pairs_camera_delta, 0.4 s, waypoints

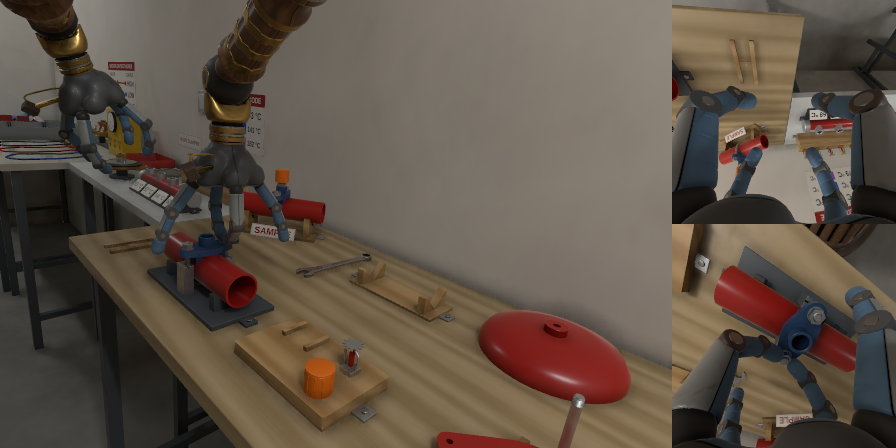R -205 30 754, -9 95 28, -50 -29 81, 11, tips 0 -15 163, 115 0 177, 3 17 164, -116 0 177. L -493 -164 917, 9 77 63, -100 9 3, 110, tips 0 65 179, 64 0 179, 0 -65 179, -65 0 178. Base. Camera 1238, 9 -95 -29

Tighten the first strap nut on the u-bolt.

R: position x=+0 y=+0 z=+0 rotation rx=+0.0 ry=+0.1 rz=+0.1 grip=-11 thumb thumb_x=+0 thumb_y=+19 thumb_z=-17 index index_x=+0 index_y=+0 index_z=+0 middle middle_x=-5 middle_y=-29 middle_z=-27 ring ring_x=+1 ring_y=+0 ring_z=+1 | L: position x=+0 y=+0 z=+0 grip=+1 thumb thumb_x=+0 thumb_y=+0 thumb_z=+0 index index_x=+0 index_y=+0 index_z=+0 middle middle_x=+0 middle_y=+0 middle_z=+0 ring ring_x=+0 ring_y=+0 ring_z=+0 | base forward=+0 left=+0 turn_left=+0.0
